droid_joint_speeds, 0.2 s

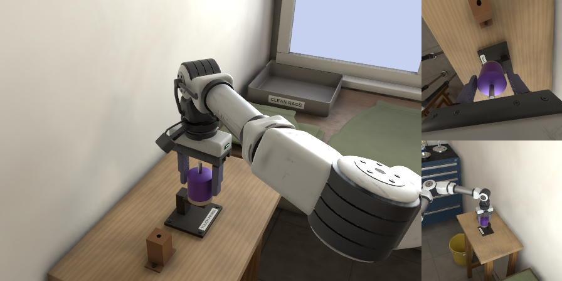R joints -62 108 88 99 72 89 -126, 739 95 948, 0 0 -100, 100 -3 0, 63. Torso joints 572. Camera 418 646 1451, 40 -74 -53, -88 -48 1

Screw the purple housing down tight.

[0.00, 0.01, 0.01, -0.01, -0.01, -0.01, -0.12, 0.77, 0.000]
